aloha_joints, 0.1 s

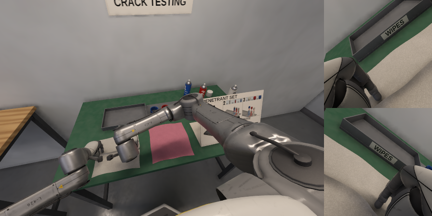R joints 63 24 -84 104 -153 92 -73, 505 10 18, 2 0 -100, 98 -20 1, 20, tips 14 24 134, 17 74 136, 6 47 80, -11 43 72. L joints 30 52 -68 120 10 -64 72, 539 182 18, 1 0 -100, -98 20 -1, 19, tips 14 -25 134, 17 -73 136, 7 -47 81, -11 -43 71. Torso joints 832. Base. Head -22 44. Camera 132 -29 685, 66 -27 -70, -37 -93 0
[0.524, 0.907, -1.189, 2.087, 0.172, -1.120, 1.251, 0.19, 0.014, -0.025, 0.134, 0.017, -0.073, 0.136, 0.007, -0.047, 0.081, -0.011, -0.043, 0.071, 1.098, 0.426, -1.460, 1.820, -2.676, 1.608, -1.273, 0.19, 0.014, 0.024, 0.134, 0.017, 0.074, 0.136, 0.006, 0.047, 0.080, -0.011, 0.043, 0.072, 0.832, 0.000, 0.000, 0.000, -0.383, 0.768]

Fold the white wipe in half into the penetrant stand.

[0.528, 0.902, -1.188, 2.076, 0.175, -1.115, 1.248, 0.13, 0.015, -0.029, 0.134, 0.017, -0.068, 0.136, 0.007, -0.047, 0.081, -0.011, -0.044, 0.071, 1.100, 0.428, -1.461, 1.814, -2.673, 1.601, -1.275, 0.15, 0.015, 0.026, 0.135, 0.017, 0.069, 0.136, 0.006, 0.048, 0.080, -0.011, 0.043, 0.071, 0.833, 0.000, 0.000, 0.001, -0.382, 0.768]
